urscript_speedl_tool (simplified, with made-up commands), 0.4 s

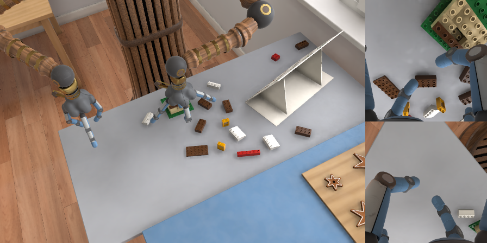R -514 1074 813, 0 100 0, 93 0 38, 41, tips 0 -30 179, 146 0 157, 0 30 179, -146 0 157. L -102 1125 871, 1 100 -1, -33 1 94, 54, tips 0 37 167, 144 0 160, 0 -37 168, -146 0 157. Base. Camera 1197, -8 81 59, 100 9 0

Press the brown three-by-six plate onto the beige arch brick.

right: speedl(in_tool([0.000, 0.000, 0.000, 0.00, 0.00, 0.00]), a=5)
right: rq_move(201)
right: set_thumb([0.000, 0.000, 0.000])
right: set_index([0.000, 0.000, 0.000])
right: set_middle([0.000, 0.000, 0.000])
right: set_ring([0.000, 0.000, 0.000])
left: speedl(in_tool([-0.003, -0.253, 0.047, -0.02, 0.00, 0.18]), a=5)
left: rq_move(183)
left: set_thumb([0.000, 0.000, 0.000])
left: set_index([0.000, 0.000, 0.000])
left: set_middle([0.000, 0.000, 0.000])
left: set_ring([0.000, 0.000, 0.000])
set_base([0.000, 0.000, 0.000])
